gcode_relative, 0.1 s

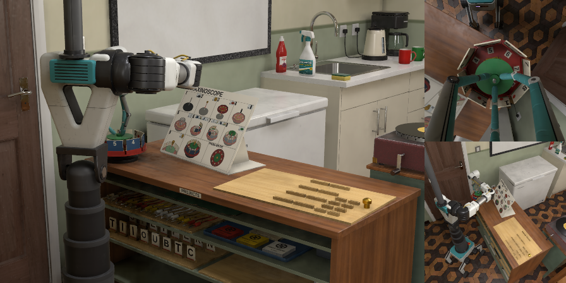R 583 114 931, -1 -1 -100, 51 86 -1, 28, tips 0 -21 199, 17 10 199, -19 10 199. Base. Camera -1814 -868 1543, 94 24 -25, 24 -97 0

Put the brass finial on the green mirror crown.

G91 G1 X-3.5 Y-10.1 Z9.7 A0.1 B0.0 C-1.5 S38.0
